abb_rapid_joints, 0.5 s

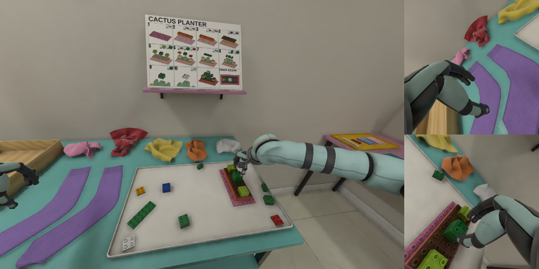R joints 81 85 -69 114 81 -71 82, 561 -298 101, 0 0 -100, 100 -6 0, 36, tips 12 14 104, 18 63 105, 3 63 105. L joints 137 98 -122 119 -120 64 -140, 521 336 187, 0 0 -100, -100 -8 0, 53, tips 13 -6 104, 18 -72 106, 3 -72 105. Torso joints 166. Base. Head -15 18. Camera 207 -23 504, 83 -24 -51, -25 -97 6
T_ROB_R: MoveAbsJ [81.0,85.2,-69.0,114.2,81.4,-71.2,81.9], vmax, fine, tool0;
T_ROB_R: g_MoveTo 36.4;
T_ROB_R: Set_thumb [12.5,14.3,104.4];
T_ROB_R: Set_index [17.8,63.3,105.4];
T_ROB_R: Set_middle [3.1,63.3,105.1];
T_ROB_L: MoveAbsJ [137.4,98.1,-122.1,119.3,-119.8,63.8,-140.4], vmax, fine, tool0;
T_ROB_L: g_MoveTo 52.9;
T_ROB_L: Set_thumb [12.6,-6.3,104.4];
T_ROB_L: Set_index [17.8,-71.7,105.6];
T_ROB_L: Set_middle [3.4,-71.9,105.3];
Set_torso [166.1];
Set_base [0.0,0.0,0.0];
Set_head [-14.7,17.8];

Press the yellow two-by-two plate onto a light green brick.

T_ROB_R: MoveAbsJ [81.2,85.3,-68.9,114.1,81.9,-71.4,81.6], vmax, fine, tool0;
T_ROB_R: g_MoveTo 42.9;
T_ROB_R: Set_thumb [12.4,6.9,105.4];
T_ROB_R: Set_index [16.3,73.0,106.3];
T_ROB_R: Set_middle [3.6,55.3,99.7];
T_ROB_L: g_MoveTo 53.0;
T_ROB_L: Set_thumb [12.8,-7.0,104.8];
T_ROB_L: Set_index [17.7,-72.2,105.6];
T_ROB_L: Set_middle [3.5,-72.1,105.3];
Set_base [0.2,0.0,0.0];
